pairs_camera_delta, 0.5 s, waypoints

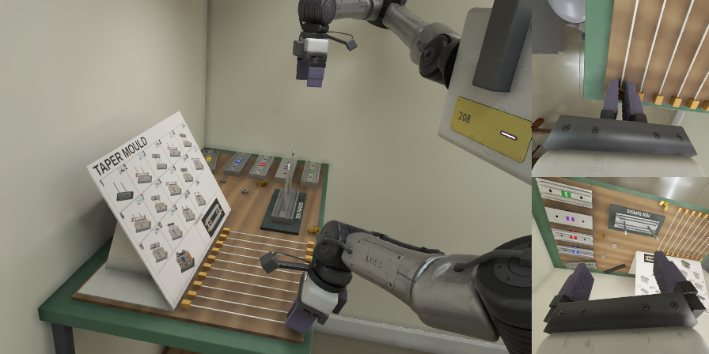R 114 -262 1100, -8 92 38, 20 39 -90, 94. L 57 254 737, -41 82 40, 17 -36 92, 11. Base. Camera 542, 8 -92 -38

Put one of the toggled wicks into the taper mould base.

R: position x=+0 y=+0 z=+0 | L: position x=+9 y=-43 z=+20 rotation rx=-1.9 ry=+21.3 rz=+9.0 grip=-5 | base forward=+0 left=+0 turn_left=+0.0
